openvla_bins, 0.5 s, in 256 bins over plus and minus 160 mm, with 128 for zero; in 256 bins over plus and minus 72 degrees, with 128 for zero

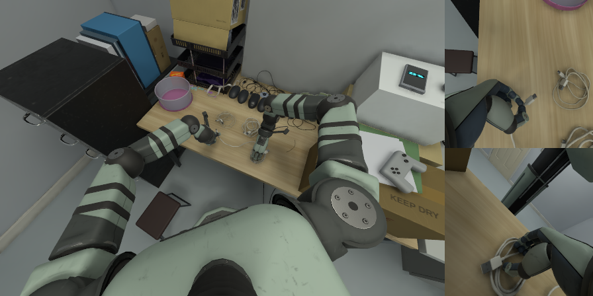R 190 35 752, 7 52 85, -48 77 -43, 34, tips 14 16 105, 17 62 106, 3 62 105, -10 62 102. L -21 -64 763, 68 -18 71, 63 -36 -69, 0, tips 14 -32 91, 16 -42 92, 5 -38 53, -8 -36 47. Camera 1443, 0 -48 -88

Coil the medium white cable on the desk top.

129 119 115 128 114 102 106 128 128 128 128 128 128 128 128 128 128 128 128 128 128 128 128 128 128 0 128 128 128 128 128 128 128 128 128 128 128 128
